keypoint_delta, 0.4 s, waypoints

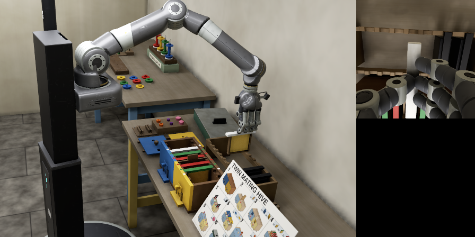R 343 802 1590, 1 100 0, 35 -1 -94, 0, tips 0 -13 176, 30 8 178, 0 8 179, -30 7 179. Base. Camera 1083, 3 44 90, 100 -6 0

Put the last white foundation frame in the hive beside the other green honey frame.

R379488395499500500499501500t500523487i500488495m500487494r500486494 B500500500
